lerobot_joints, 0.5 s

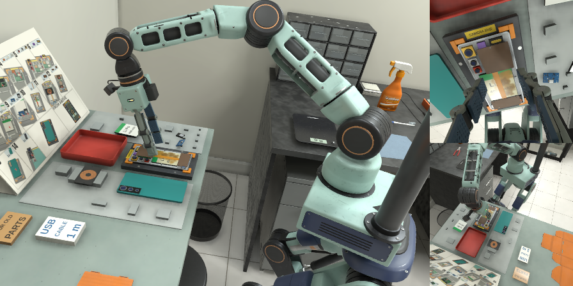R joints 9 56 52 68 -36 93 19, 530 155 880, -31 -10 -94, 35 -94 -1, 53. Torso joints 254. Base. Camera 51 847 1444, 33 -77 -55, -88 -46 11
{"j1.pos": 9.1, "j2.pos": 56.1, "j3.pos": 52.4, "j4.pos": 68.1, "j5.pos": -35.8, "j6.pos": 92.7, "j7.pos": 19.1, "grip.pos": 39, "t1.pos": 253.6, "forward.pos": 0.0, "left.pos": 0.0, "turn_left.pos": 0.0}

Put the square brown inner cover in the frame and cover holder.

{"j1.pos": 8.8, "j2.pos": 56.6, "j3.pos": 51.9, "j4.pos": 68.0, "j5.pos": -35.9, "j6.pos": 93.0, "j7.pos": 19.2, "grip.pos": 39, "t1.pos": 253.6, "forward.pos": -0.2, "left.pos": 0.0, "turn_left.pos": 0.0}
